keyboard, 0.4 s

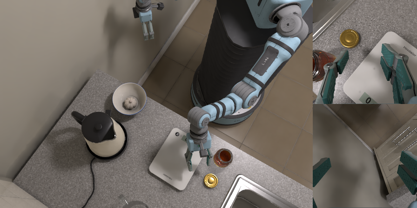R -74 1185 806, 0 100 0, 23 0 -97, 120. L 141 1187 181, 7 83 -55, -99 -1 -15, 63. Camera 1280, -2 94 34, 100 2 0

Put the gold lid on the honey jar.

L> d42 f4 s44 i1 q10
